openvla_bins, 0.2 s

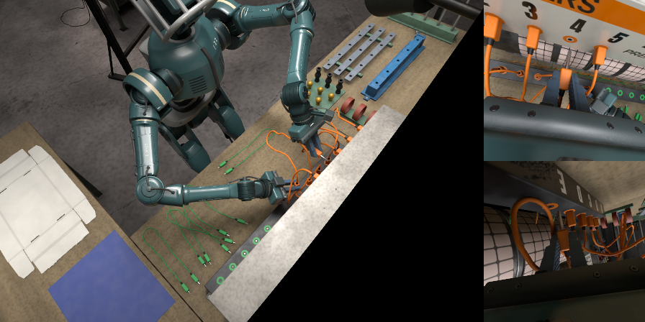R 193 89 1114, 87 -3 50, -32 -81 50, 15. L 236 -32 977, 41 75 51, -69 63 -36, 15. Base. Camera 1134, -9 -50 -86

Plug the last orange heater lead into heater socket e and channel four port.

134 132 125 128 128 128 1 133 137 135 132 135 123 1 128 128 128
